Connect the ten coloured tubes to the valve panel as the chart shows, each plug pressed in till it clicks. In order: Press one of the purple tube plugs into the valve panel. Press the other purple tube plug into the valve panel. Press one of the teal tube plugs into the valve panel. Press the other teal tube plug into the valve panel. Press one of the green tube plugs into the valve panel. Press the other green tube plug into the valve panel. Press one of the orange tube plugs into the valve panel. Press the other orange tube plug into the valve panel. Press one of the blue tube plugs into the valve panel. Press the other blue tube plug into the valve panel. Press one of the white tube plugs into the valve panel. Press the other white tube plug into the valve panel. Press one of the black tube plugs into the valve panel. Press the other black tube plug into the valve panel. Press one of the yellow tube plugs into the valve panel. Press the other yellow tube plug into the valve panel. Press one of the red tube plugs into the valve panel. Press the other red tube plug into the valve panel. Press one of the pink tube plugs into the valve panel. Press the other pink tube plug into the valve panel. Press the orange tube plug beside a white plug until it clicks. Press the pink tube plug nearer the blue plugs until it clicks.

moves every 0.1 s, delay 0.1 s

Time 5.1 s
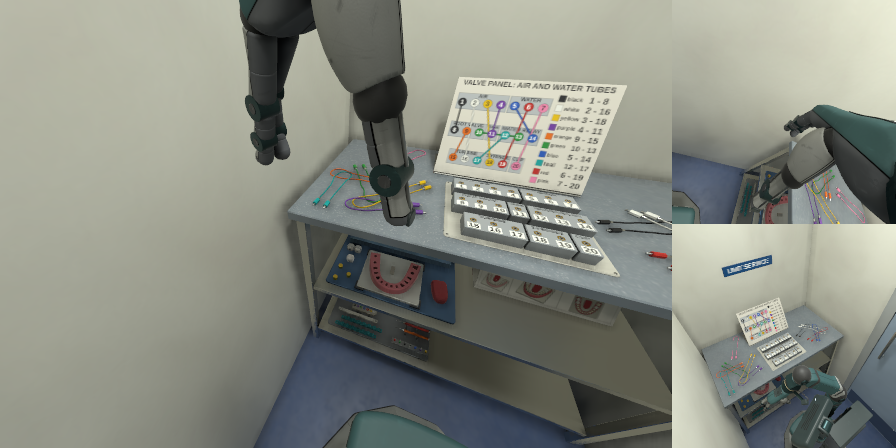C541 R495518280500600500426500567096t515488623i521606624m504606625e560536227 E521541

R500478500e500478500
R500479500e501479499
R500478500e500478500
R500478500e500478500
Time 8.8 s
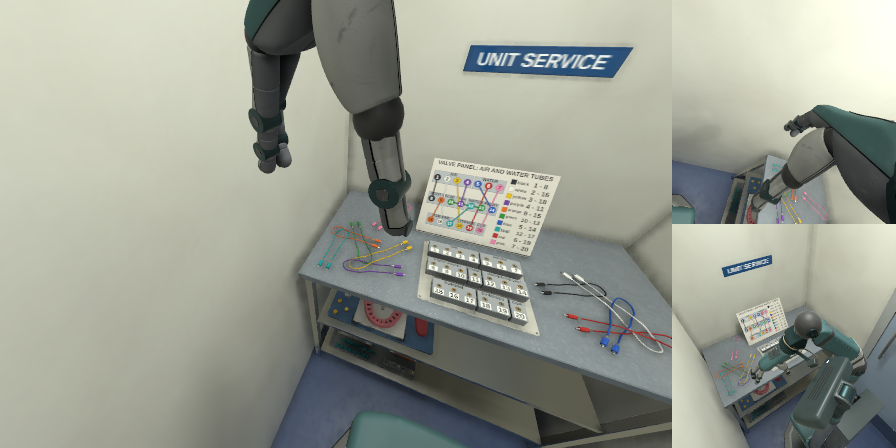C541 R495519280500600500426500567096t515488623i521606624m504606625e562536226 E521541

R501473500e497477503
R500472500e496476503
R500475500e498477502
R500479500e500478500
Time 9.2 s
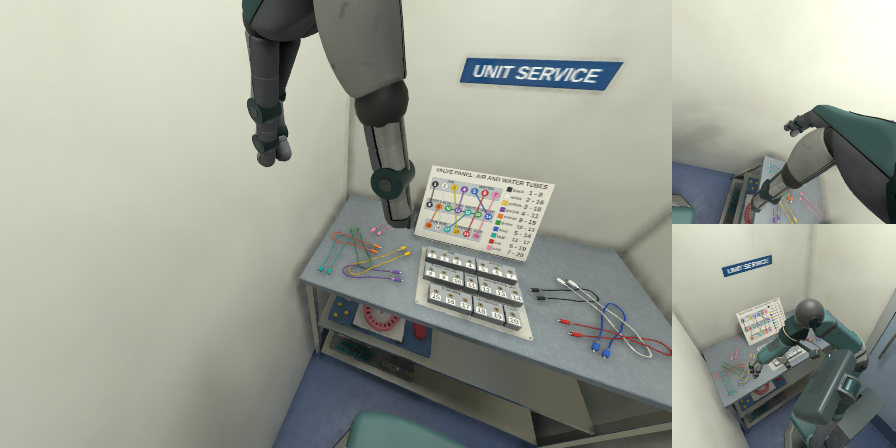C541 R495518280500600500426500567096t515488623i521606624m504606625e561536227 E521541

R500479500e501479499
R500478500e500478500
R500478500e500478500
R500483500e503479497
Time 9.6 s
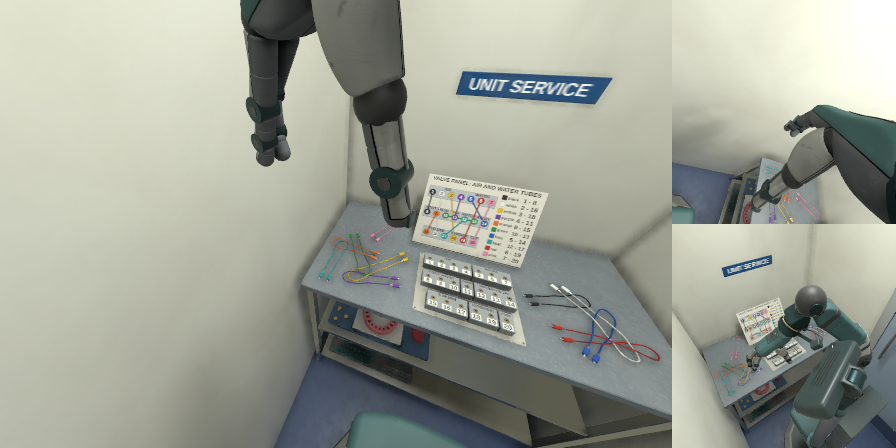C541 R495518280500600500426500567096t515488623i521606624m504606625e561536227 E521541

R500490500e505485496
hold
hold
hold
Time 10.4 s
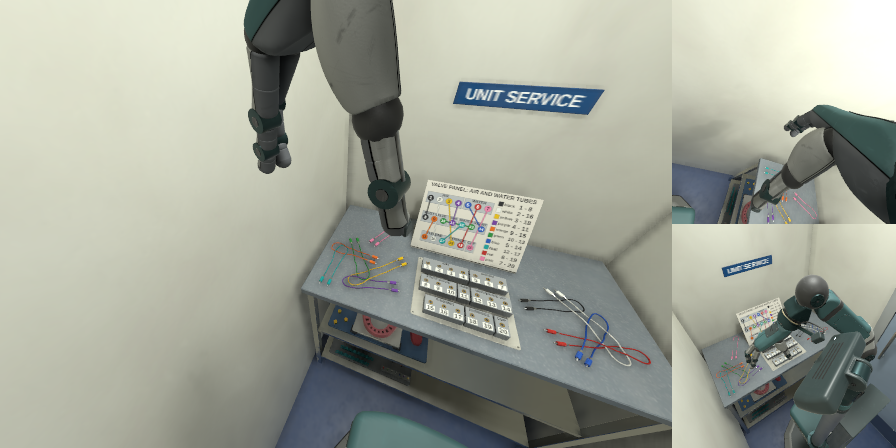C541 R495519280500600500426500567096t515488623i521606624m504606625e562536226 E521541

E432511
E401516
E383519
E383519
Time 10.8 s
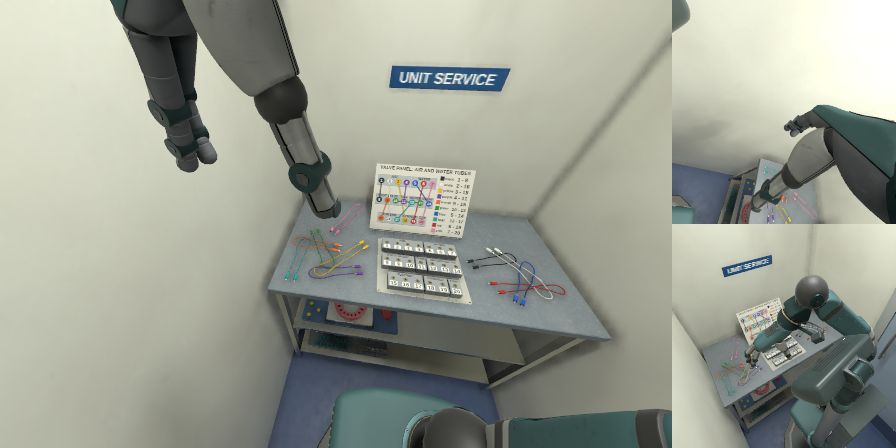C543 R480518277500600500410500544096t515488623i521606624m504606625e559535244 E505543

E402516
E436510
hold
hold
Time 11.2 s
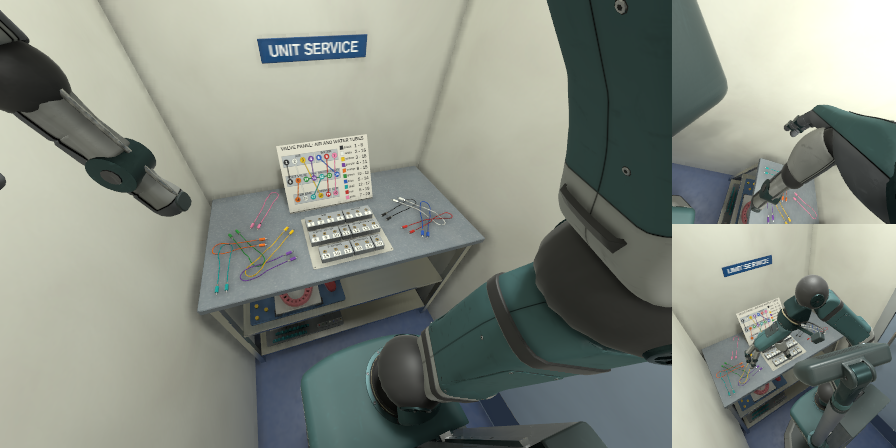C547 R461517267500600500400500506096t515488623i521606624m504606625e547533266 E483547

hold
hold
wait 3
Ri499500500m500495500
Ri497500500m500471496
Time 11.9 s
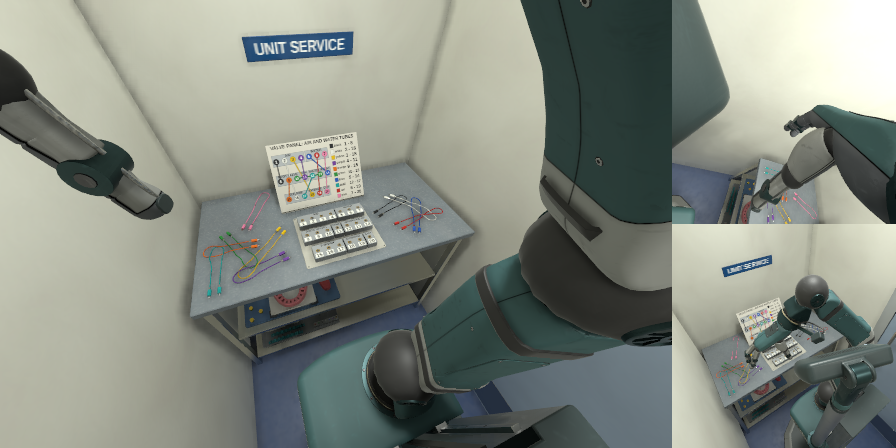C547 R460517266500600500400500503096t515488623i521606624m504606625e546533268 E481547

Ri495500500m501446477
Ri495500500m502446460
Rm502466454
Rm501488469
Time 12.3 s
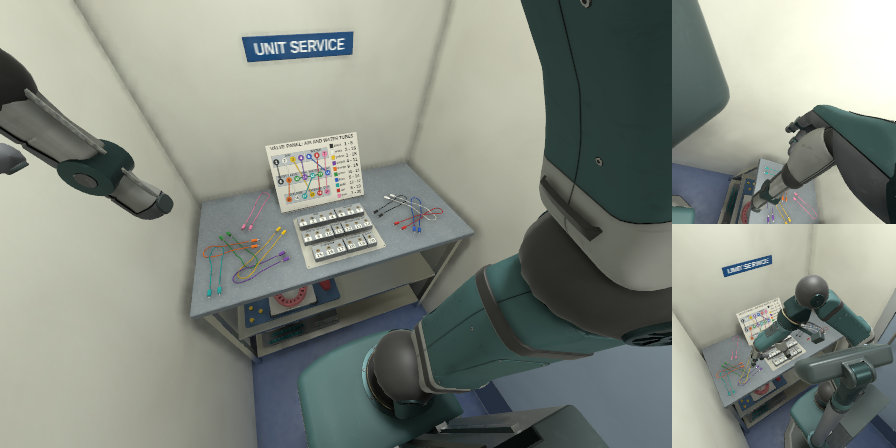C547 R460517266500600500400500503075t515488623i516605624m505550597e546533268 E481547

hold
hold
hold
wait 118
R493505512500504500500t500502501i500494502
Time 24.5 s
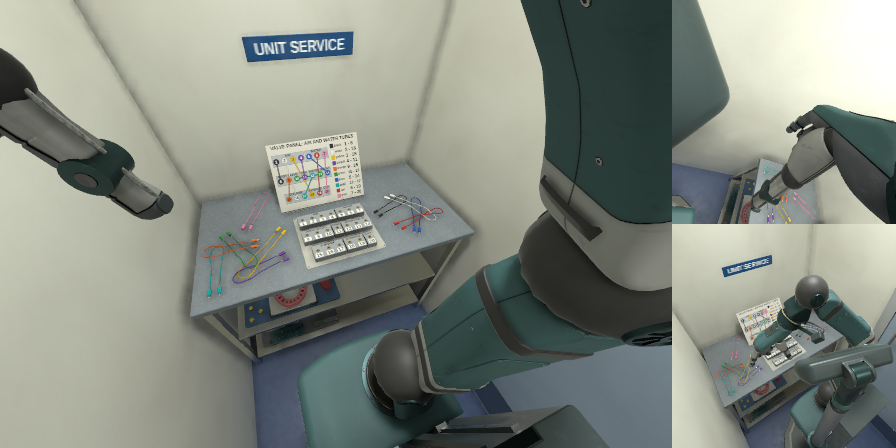C547 R460517266500600500400500503072t515488623i515605624m506544575e546533268 E481547

R485511525500509500500t500508502i500486503m500500498
R476519538500513500500t500510501i500491501m500500499
R471526546500515500500t500513501i500490499
R469532551500515500500t500510500i500492493m500500501
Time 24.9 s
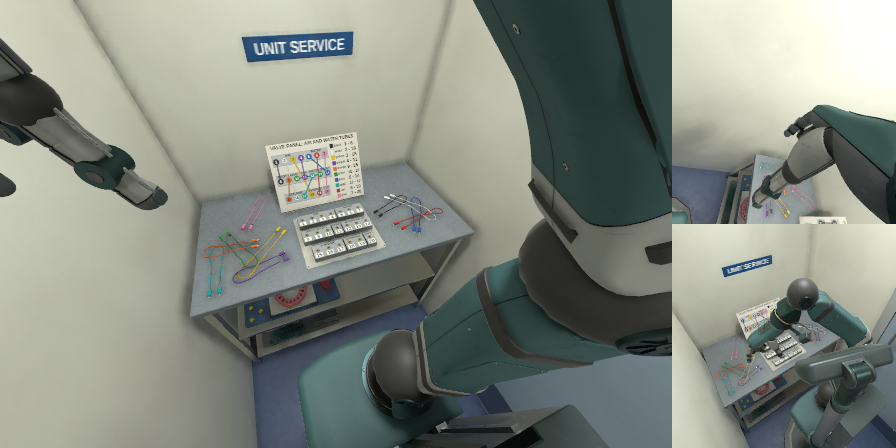C547 R454521275500600499401500515061t515493624i515594626m506544574e545533266 E481547

R470535552501513500500
R472540550501512500500t500502497i500495492
R473543548501510501500t500505494i500491487
R475547545501509501500t501510486i501491488
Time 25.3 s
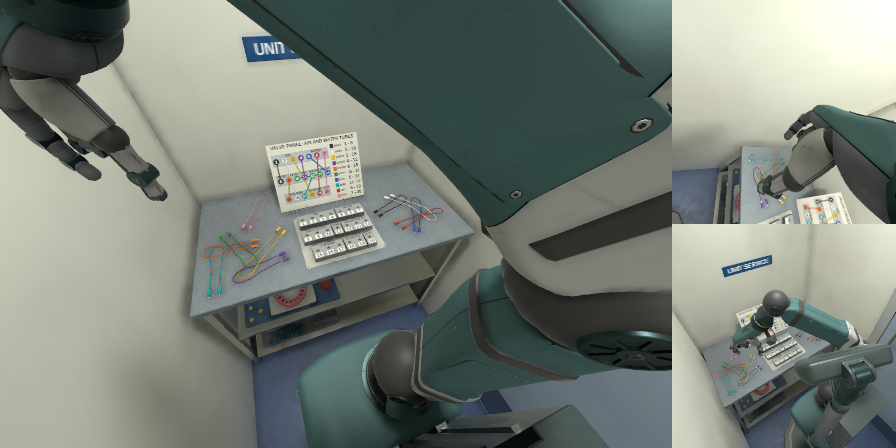C547 R442535294501600499406501533046t515504624i515585619m506544574e540532265 E481547

R476549543501508501500t500511484i501492492
R478551540501507501500t500510487
R479553538501506500500t500510493i500495500
R480556536501505500500t501508498i501495500
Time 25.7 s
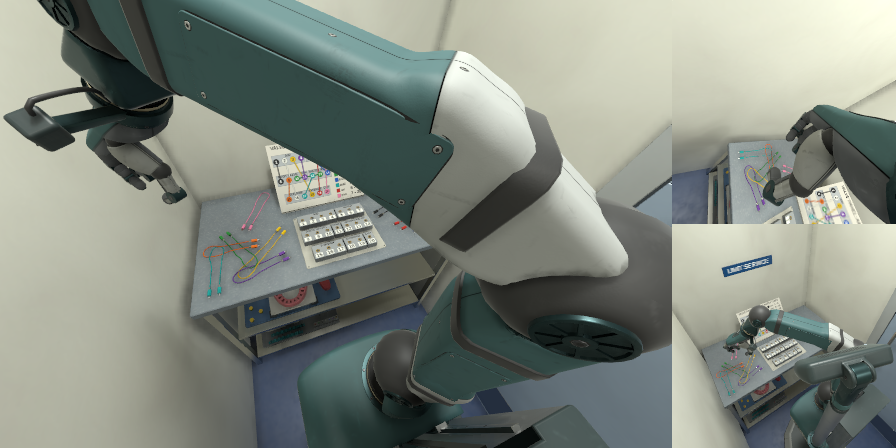C547 R431555311500600499410500544029t516516609i516575608m506544574e534532266 E481547

R481557534501504501500t501504499i501495500
R483559531501504501500i501495500
R484559529501504501500i500495500
R484560528500503500500t500501500
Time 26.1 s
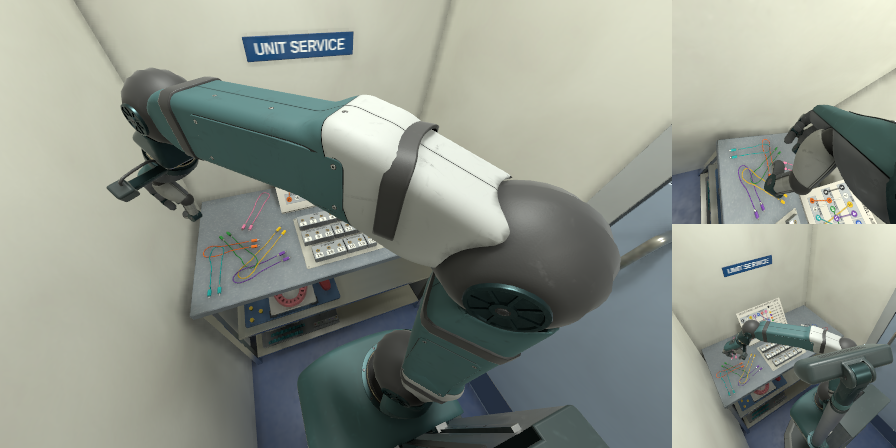C547 R423578324500600500413500550019t517523606i517569608m506544574e527532270 E481547

R485561526500503500500t500504500i500497500
R486563525501503501500
R487563523501502501500t500504500
R487564522501502501500t500503500
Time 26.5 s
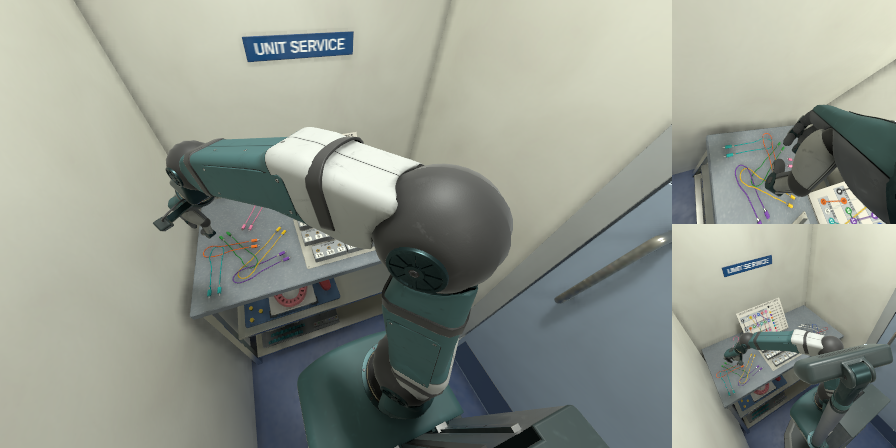C547 R416603334500600499416501554015t517525606i517566608m506544574e516533276 E481547

R488564521500502500500t500503499i501495498m500500498
R489564519500502500500t500502500i500499500m501500500
R489565518t501502499i501496499m500500499
R489565518501501501500t501500501i500502501m500500501
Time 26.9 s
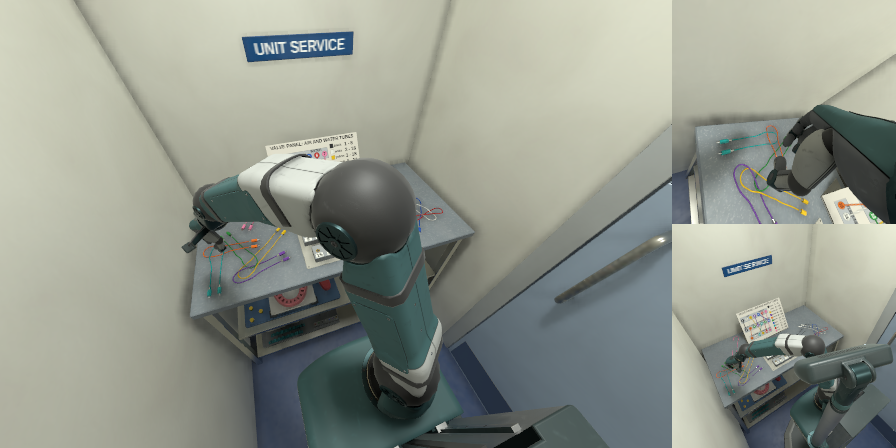C547 R411630343501600499417501556009t517529606i518563607m506544573e502538286 E481547

R489565518501502501500
R490564517
R490560516
R492548513501501501500
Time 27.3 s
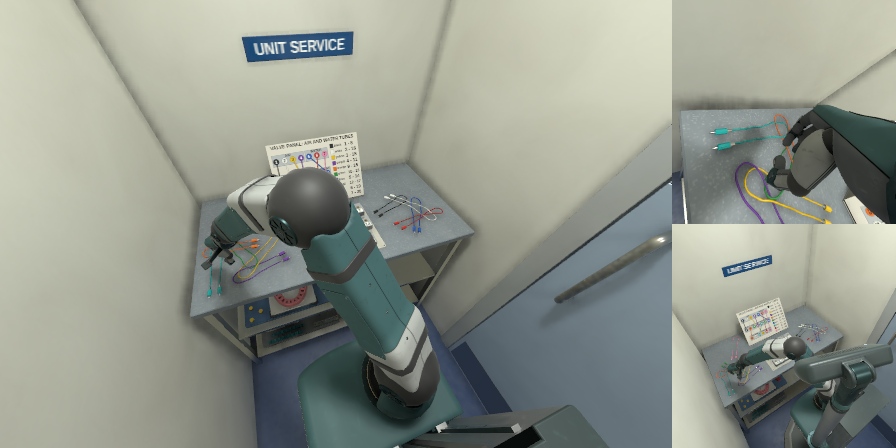C547 R406656350501600500418501558010t518529607i518565608m506544574e488548297 E481547

R495534509
R498518505
hold
hold
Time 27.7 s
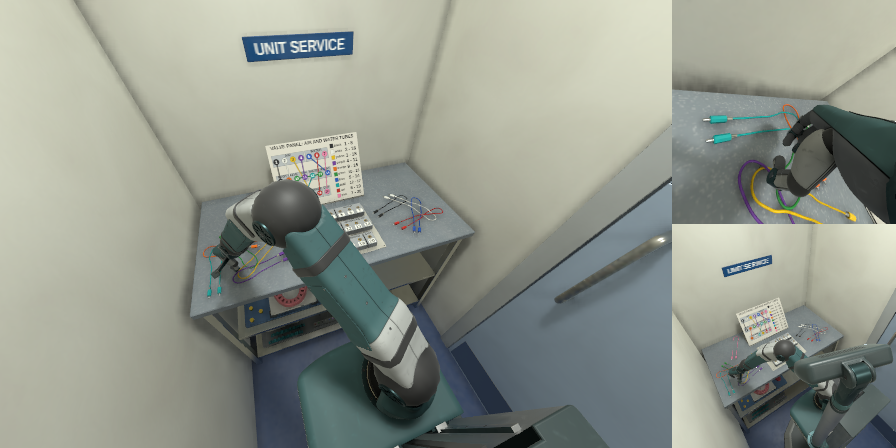C547 R404671354500600500419500558010t518529607i518565608m506544574e480557303 E481547

hold
R500509496
R499519493500499500500
R499525492
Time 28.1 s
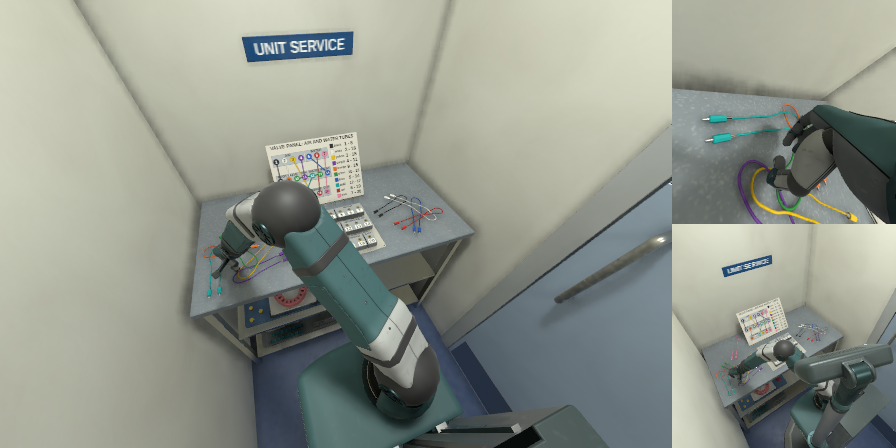C547 R404673354500600500419500558010t518529607i518565608m506544574e479557304 E481547

R499525492500499500500
R500522494
R500518497
R500510500
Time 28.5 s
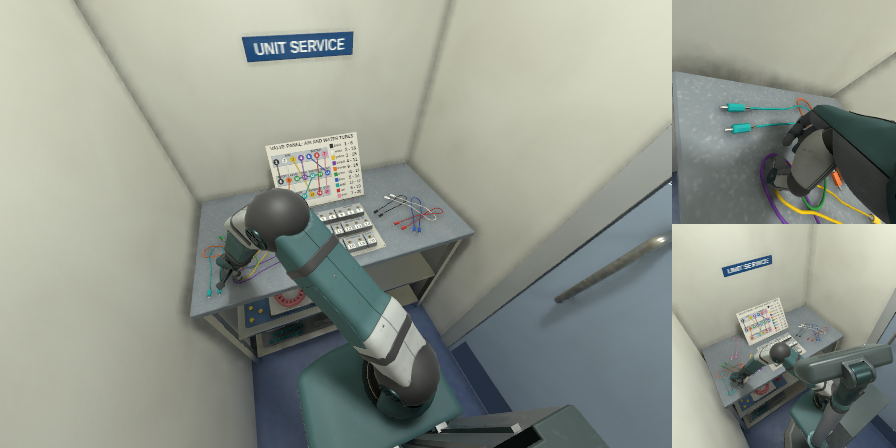C547 R403683351500600500418500557010t518529607i518565608m506544574e475562305 E481547

R500504500500500500500
hold
Rt500505500i500495500
hold
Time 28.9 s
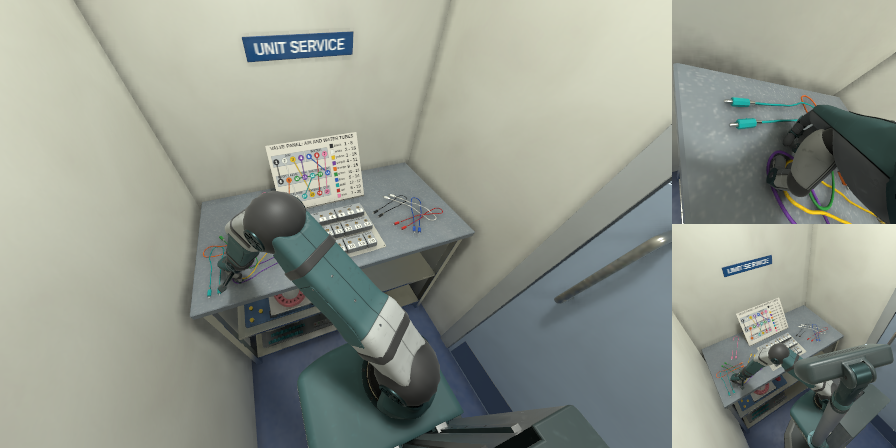C547 R403685351500600500418500557010t518529607i518565608m506544574e474564306 E481547

Ri500495500
Ri501495500
Rt500501499i501495500
Rt500502499i501495500
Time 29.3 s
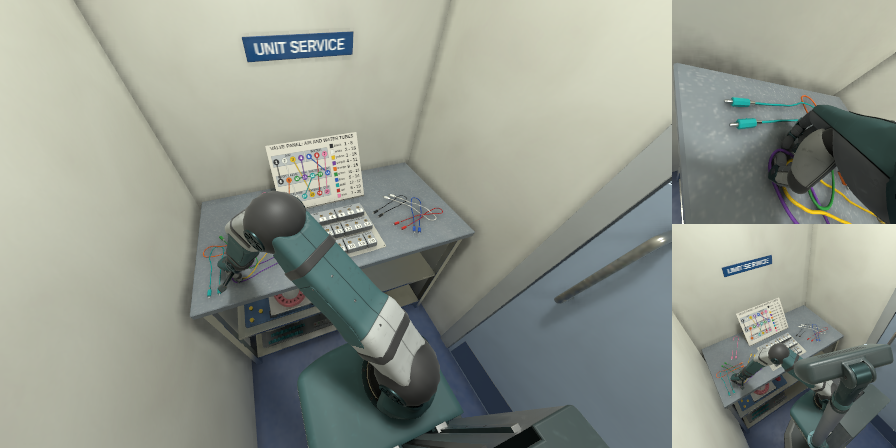C547 R403685351500600500418500557002t518534607i518559608m506544574e474564306 E481547

Rt500503500i500495500
Rt500503500i500495500
Rt500503500i501495499
R500500500t500503500i501495499
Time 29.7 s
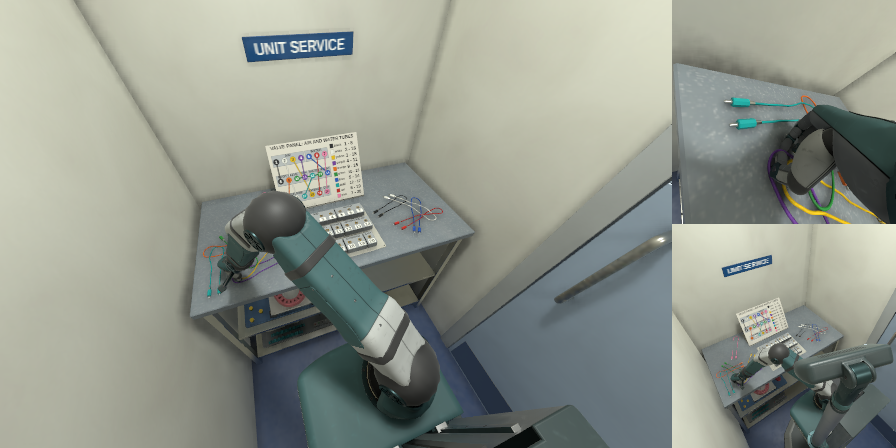C547 R403685351500600500418500557000t518536607i519554608m506544574e474564306 E481547

Rt500504499i501495498
Rt499505499i500495498
Rt500502498i500498498
Rt500504497i501495497m500500498
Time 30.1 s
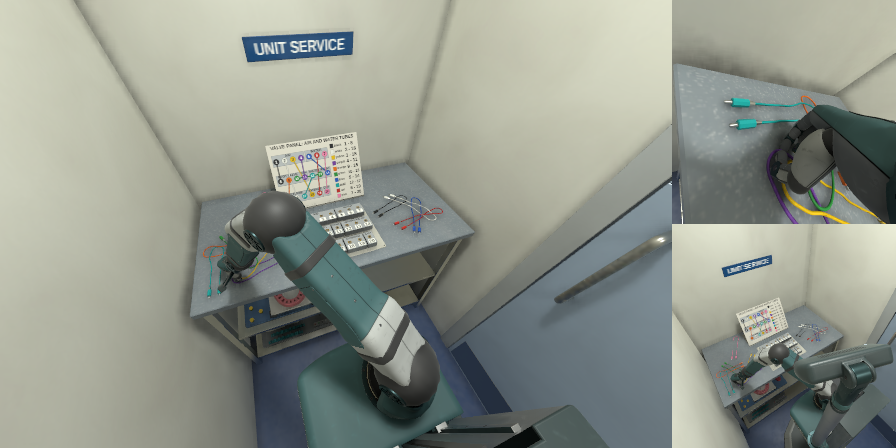C547 R403685351500600500418500557000t518537607i519552609m506544574e474564306 E481547

Rt501507496i502493496m500500497
Ri501492496
Rm500500497
Ri500493496m500500497
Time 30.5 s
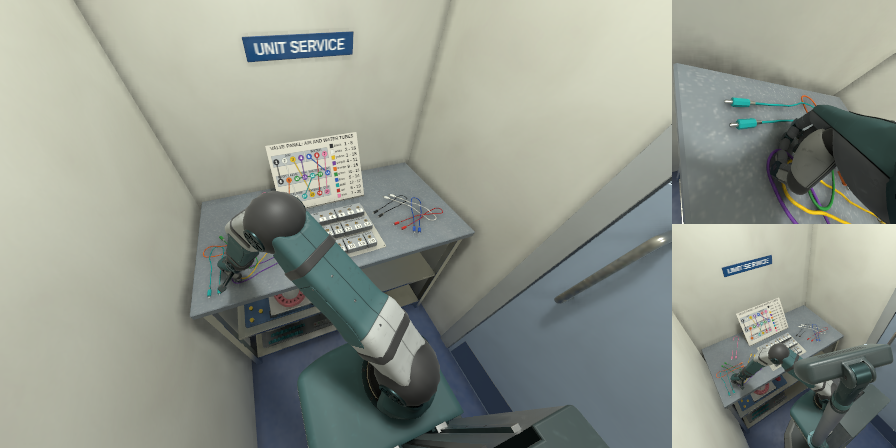C547 R403685351500600500418500557000t518537607i519551608m506544571e474564306 E481547

Rm500500497
Rm500500497
Rm500500497
R500499500m500500497
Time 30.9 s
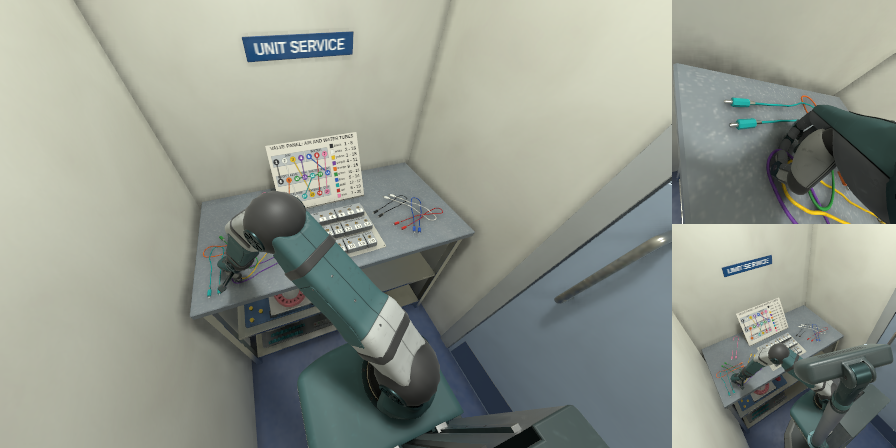C547 R403685351500600500418500557000t518537607i520551608m506544568e474564306 E481547

R500490500m500500497
R499478499m500500497
R495467497500499500500m500501498
R490461495500498500500
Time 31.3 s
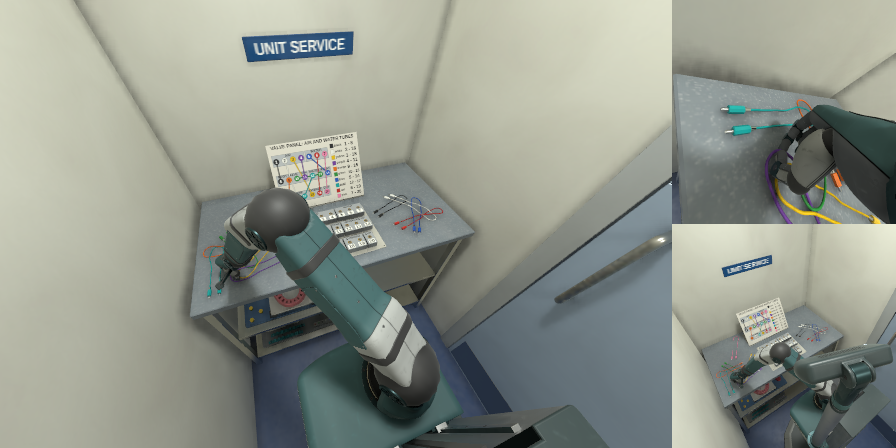C547 R403680350500600500418500557000t518537607i520551608m506544564e476561305 E481547

R486458493500497499500m500501499
R485457492500497499500
R486457492500497500500
R487458492500498500500
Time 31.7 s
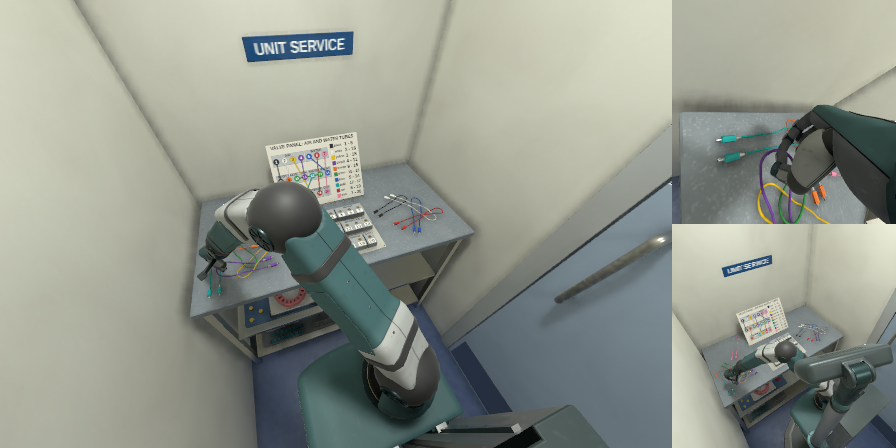C547 R397662348500600500415500553000t518537607i520551608m506545563e480554299 E481547

R487456493500498500500
R488453494500498500500
R490451495
R492449496500499500500
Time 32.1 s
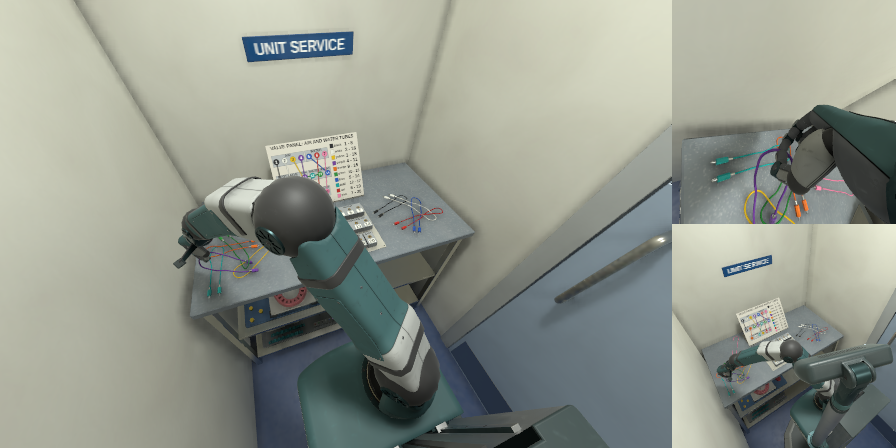C547 R392643345500600500414500551000t518537607i520551608m506545563e485549294 E481547

R494449496
R494448496500499500500
R494448497
R494449497500499499500
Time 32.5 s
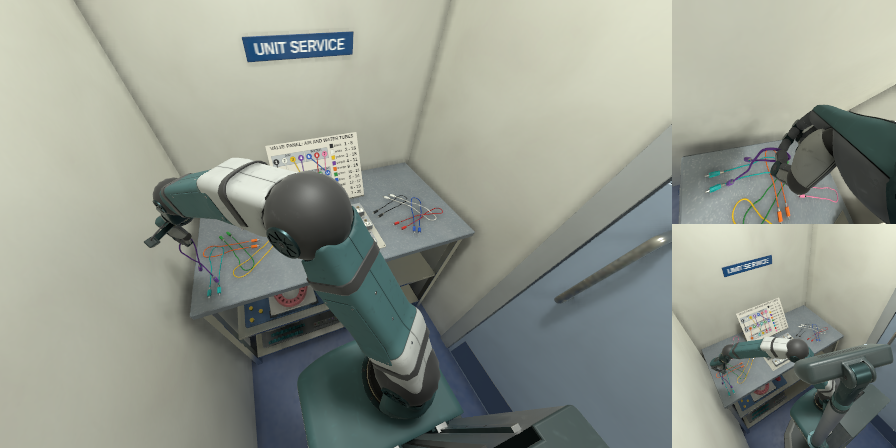C547 R390622343499600500413499550000t518538607i520551608m506545563e490544291 E481547

R496456497
R497466498500499500500
R498480499
hold
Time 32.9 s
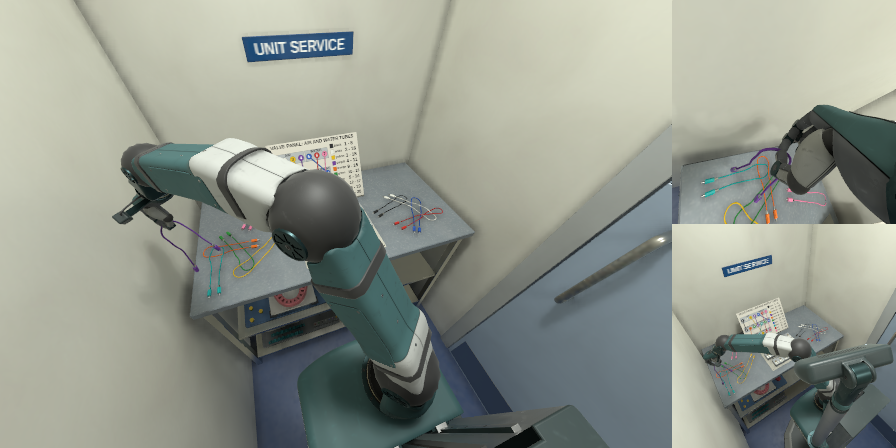C547 R388605343500600500413500549000t518538607i520551608m506545563e492543289 E481547

R500499500
hold
hold
R500500500
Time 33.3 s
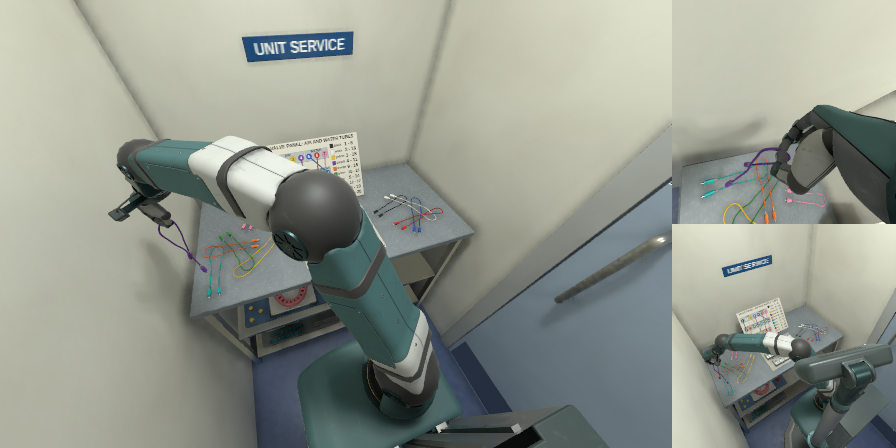C547 R388604342500600500413500548000t518538607i520551608m506545563e492543289 E481547

hold
hold
hold
hold
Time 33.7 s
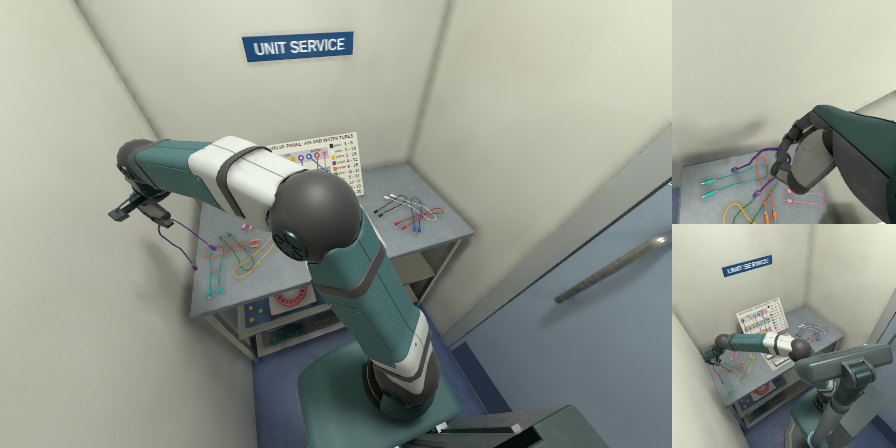C547 R388604342500600500413500548000t518538607i520551608m506545563e492543289 E481547

hold
hold
hold
hold
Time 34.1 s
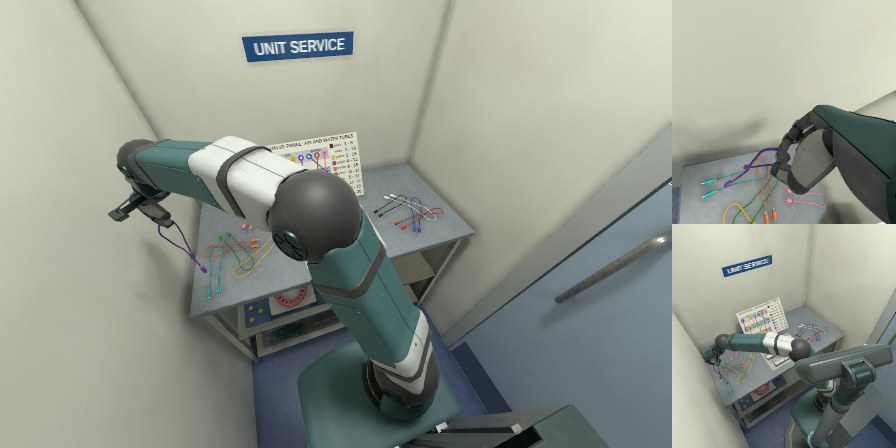C547 R388604342500600500413500548000t518538607i520551608m506545563e492543289 E481547

hold
hold
hold
hold
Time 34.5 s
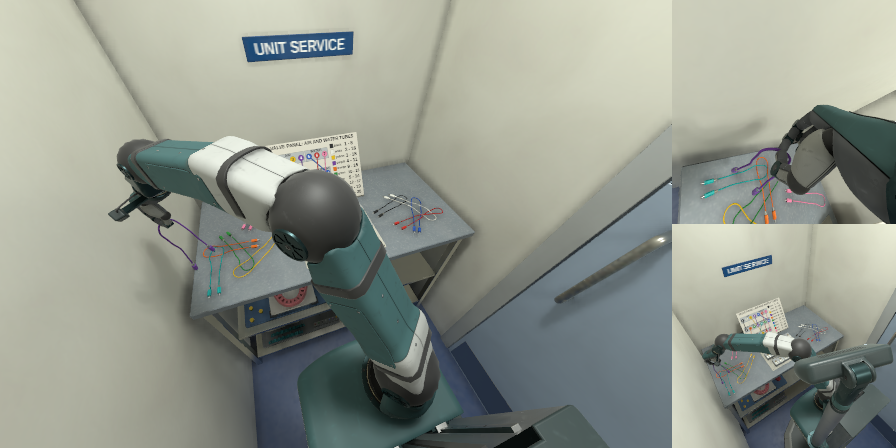C547 R388604342500600500413500548000t518538607i520551608m506545563e492543289 E481547

hold
hold
hold
hold
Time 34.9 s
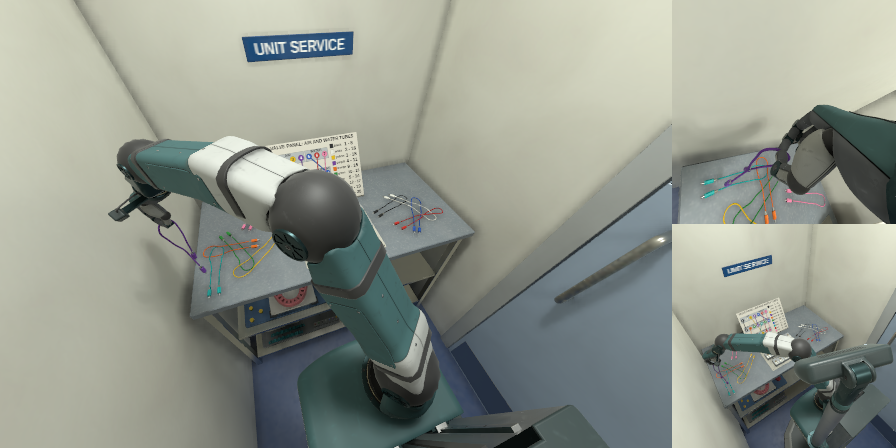C547 R388604342500600500413500548000t518538607i520551608m506545563e492543289 E481547

hold
hold
hold
hold
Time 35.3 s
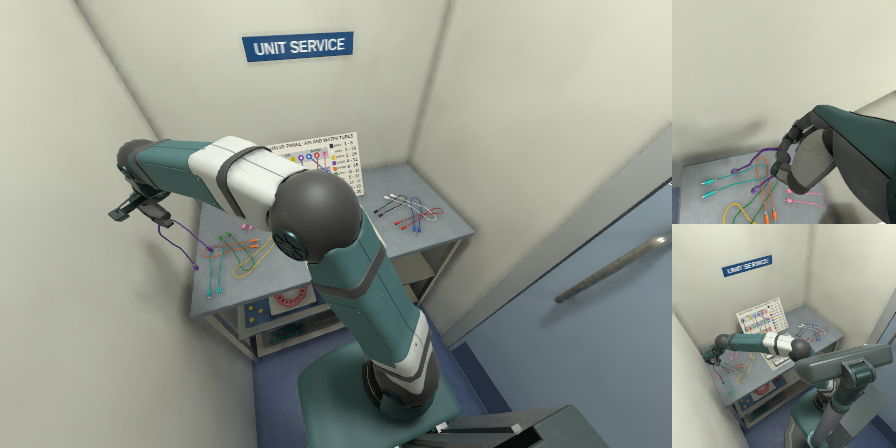C547 R388604342500600500413500548000t518538607i520551608m506545563e492543289 E481547

hold
hold
hold
hold
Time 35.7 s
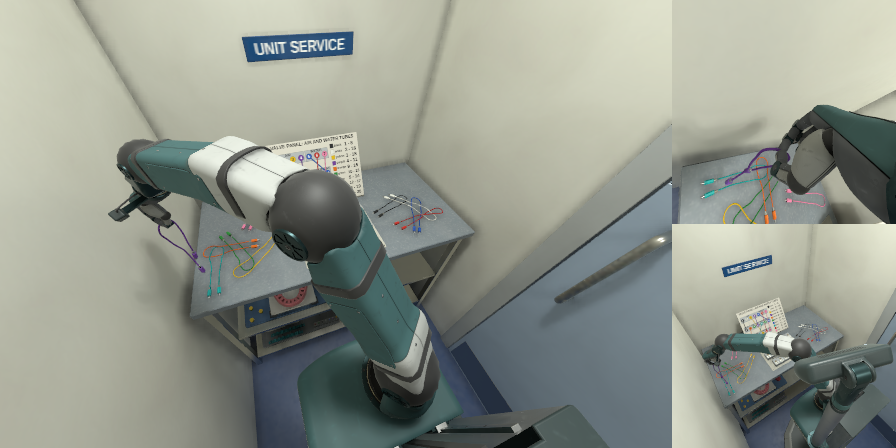C547 R388604342500600500413500548000t518538607i520551608m506545563e492543289 E481547

hold
hold
hold
hold
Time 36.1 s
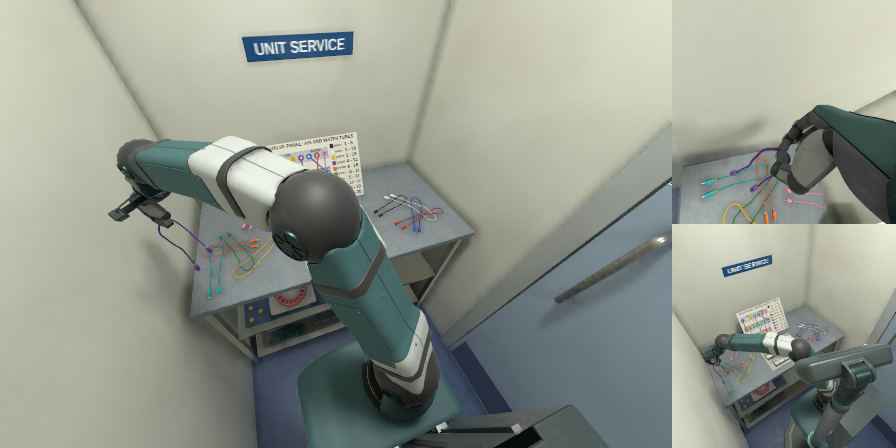C547 R388604342500600500413500548000t518538607i520551608m506545563e492543289 E481547

hold
hold
hold
hold
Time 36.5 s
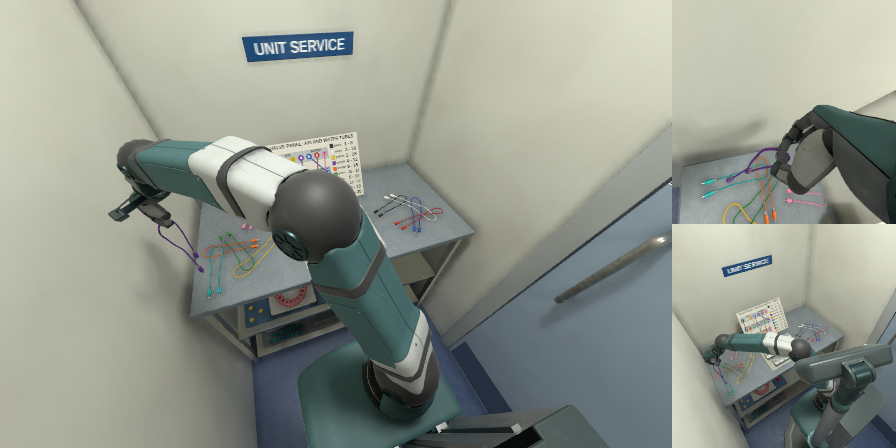C547 R388604342500600500413500548000t518538607i520551608m506545563e492543289 E481547

hold
hold
hold
hold
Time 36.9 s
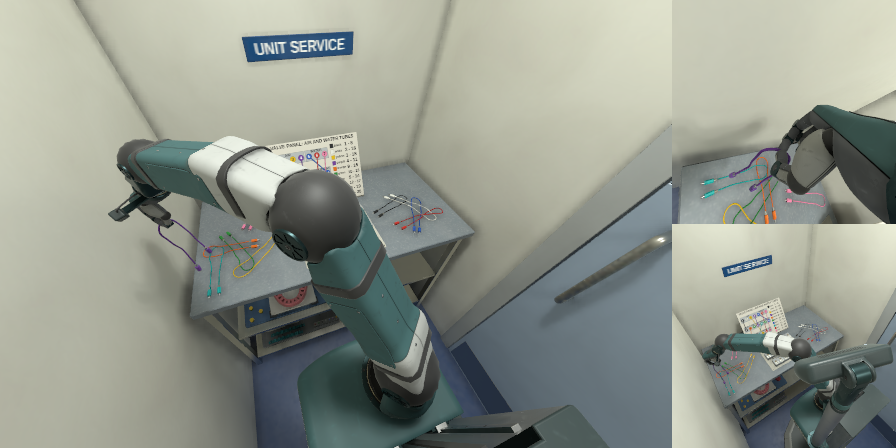C547 R388604342500600500413500548000t518538607i520551608m506545563e492543289 E481547

hold
hold
hold
hold
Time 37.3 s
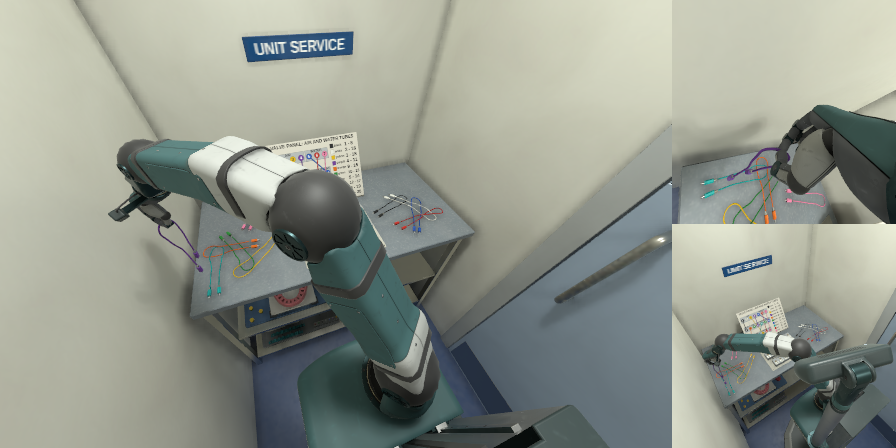C547 R388604342500600500413500548000t518538607i520551608m506545563e492543289 E481547

hold
hold
hold
hold
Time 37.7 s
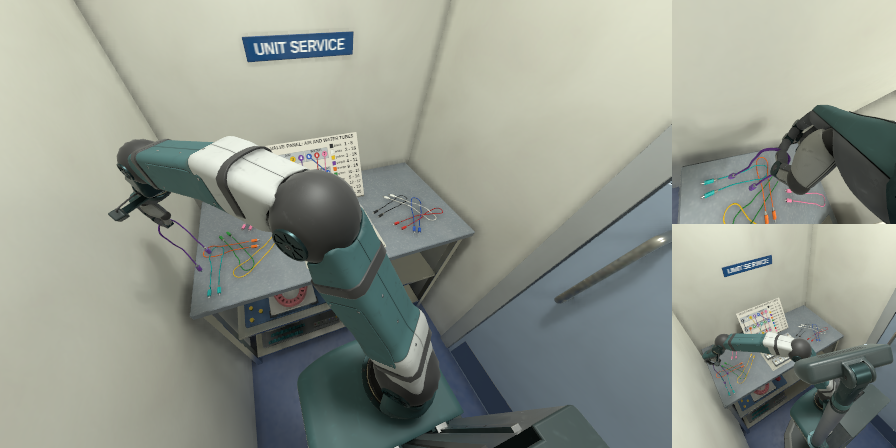C547 R388604342500600500413500548000t518538607i520551608m506545563e492543289 E481547

hold
hold
hold
hold
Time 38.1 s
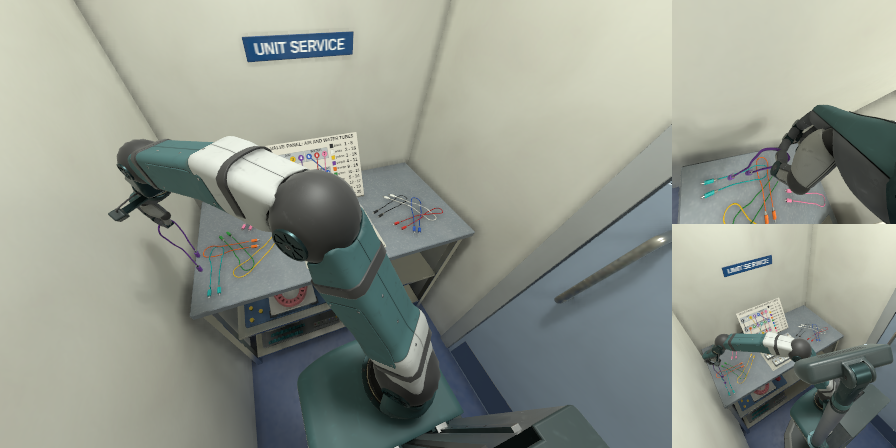C547 R388604342500600500413500548000t518538607i520551608m506545563e492543289 E481547

hold
hold
hold
hold
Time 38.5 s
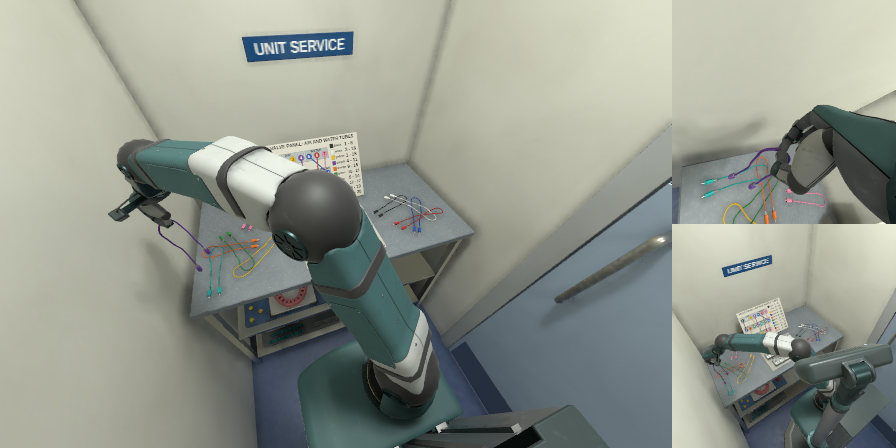C547 R388604342500600500413500548000t518538607i520551608m506545563e492543289 E481547

hold
hold
hold
hold
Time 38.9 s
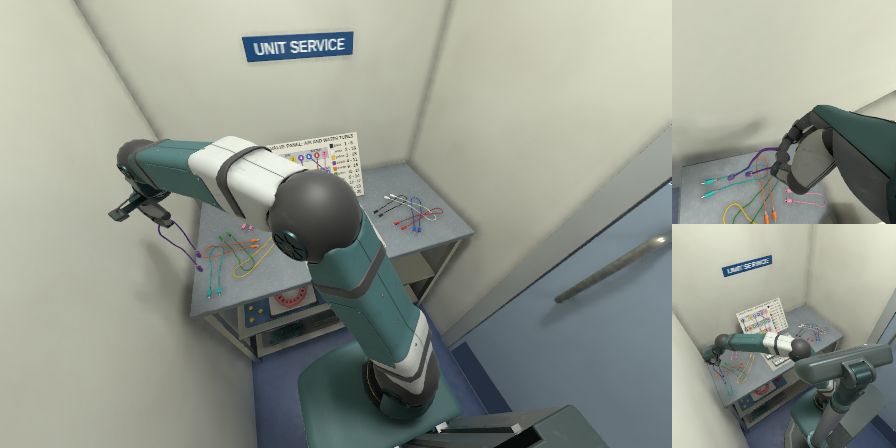C547 R388604342500600500413500548000t518538607i520551608m506545563e492543289 E481547

hold
hold
hold
hold
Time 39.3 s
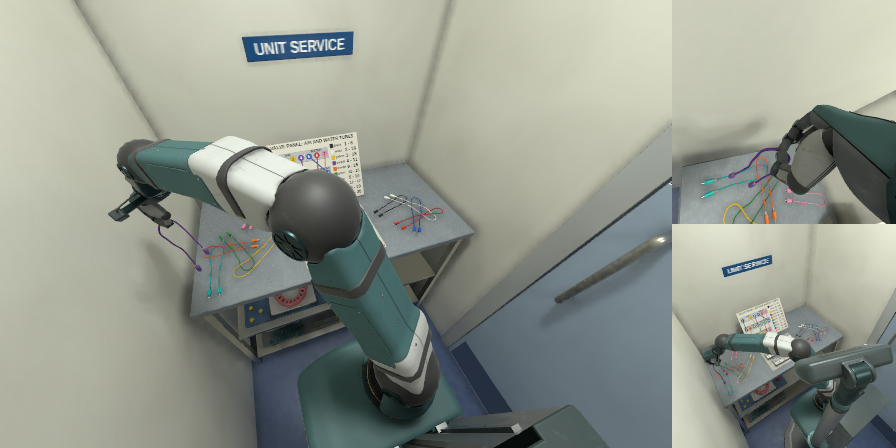C547 R388604342500600500413500548000t518538607i520551608m506545563e492543289 E481547

hold
hold
hold
hold
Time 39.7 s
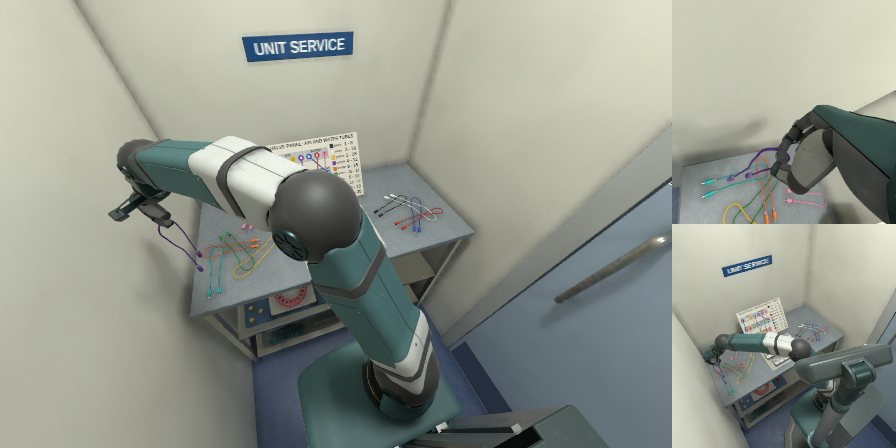C547 R388604342500600500413500548000t518538607i520551608m506545563e492543289 E481547

hold
hold
hold
hold
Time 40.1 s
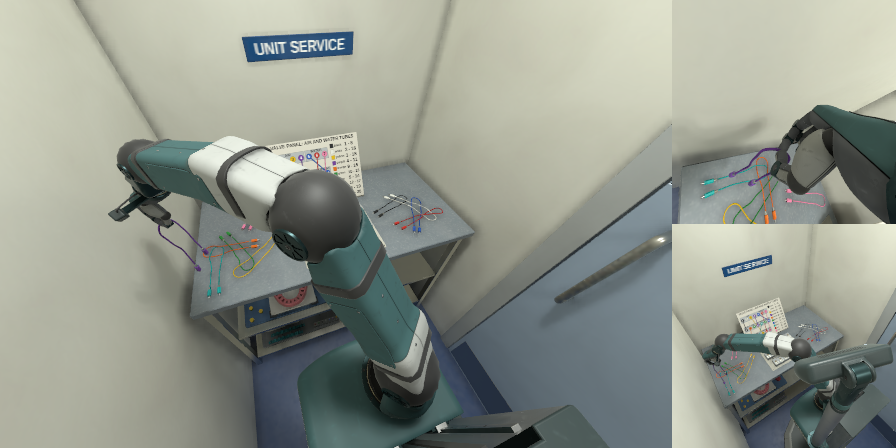C547 R388604342500600500413500548000t518538607i520551608m506545563e492543289 E481547

hold
hold
hold
hold
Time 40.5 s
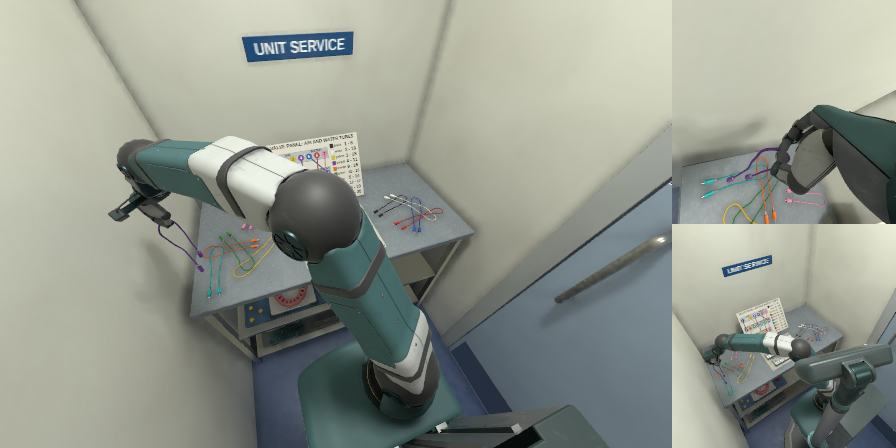C547 R388604342500600500413500548000t518538607i520551608m506545563e492543289 E481547

hold
hold
hold
hold
